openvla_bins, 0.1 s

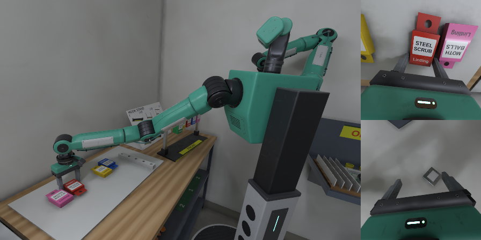R 605 -263 1139, 64 46 62, -73 62 29, 110. L -525 302 804, -8 95 32, -49 24 -84, 65. Base. Camera 608, 9 -95 -31

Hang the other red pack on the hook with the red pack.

128 128 128 128 128 128 255 128 129 128 128 128 128 150 128 128 128
